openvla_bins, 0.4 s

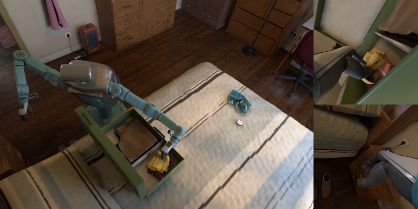R -972 91 1510, -6 55 83, -17 81 -56, 36, tips 15 21 124, 21 72 125, 4 72 125. L 53 381 1405, -13 89 43, 66 -25 71, 3, tips 19 -34 125, 16 -54 126, 4 -50 124. Base. Camera 1409, 7 -61 -79

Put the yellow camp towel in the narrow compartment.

128 128 128 128 128 128 96 128 128 128 128 128 128 128 128 128 129 128 129 128 128 128 0 128 128 128 128 128 128 128 128 128 128 128 128
